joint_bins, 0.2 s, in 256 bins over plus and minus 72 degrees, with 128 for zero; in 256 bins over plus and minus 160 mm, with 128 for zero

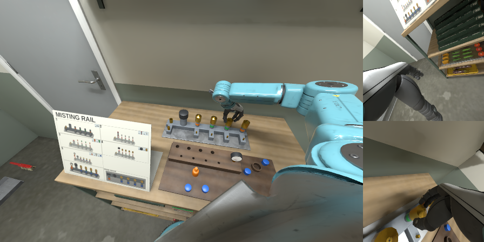R joints 74 72 -86 104 56 -106 140, 389 -498 970, 0 0 -100, -29 -96 0, 37, tips 14 21 124, 25 73 125, 6 73 126. L joints -59 35 12 113 22 -15 15, 150 400 754, 0 0 -100, -100 0 0, 96, tips 15 12 123, 21 -106 124, 4 -106 125. Torso joints 373. Base. Head -30 46. Camera 117 -40 1431, 61 -35 -71, -50 -87 0

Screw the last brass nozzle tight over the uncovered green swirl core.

125 142 126 144 112 151 95 106 128 128 128 127 128 128 128 128 128 128 128 128 128 128 128 128 255 128 128 128 128 128 128 128 128 128 128 128 128 128 128 128
